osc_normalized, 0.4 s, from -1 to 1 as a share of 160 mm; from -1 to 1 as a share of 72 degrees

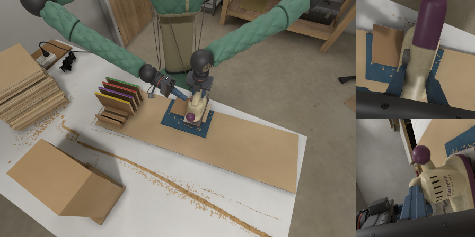R 803 -29 976, 60 77 -23, -14 -18 -97, 0. L 779 43 960, 1 1 -100, 43 90 1, 34. Base. Camera 1306 -76 1669, -49 1 -87, 8 100 -3

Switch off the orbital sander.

[-0.026, -0.052, -0.002, 0.000, 0.000, 0.000, 1.00, -0.026, -0.044, 0.002, 0.000, 0.000, 0.000, 0.56, 0.000, 0.000, 0.000]
